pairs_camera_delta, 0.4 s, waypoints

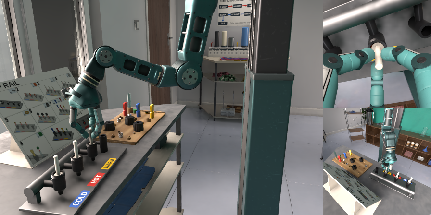R -225 80 880, 3 95 31, 87 -18 45, 12, tips 0 -13 152, 13 7 152, -13 7 152. Base. Camera 439, -3 -96 -29

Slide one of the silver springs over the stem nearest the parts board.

position x=+0 y=-2 z=-1 grip=+12 thumb thumb_x=+0 thumb_y=-9 thumb_z=+0 index index_x=+6 index_y=+3 index_z=+0 middle middle_x=-6 middle_y=+3 middle_z=+0
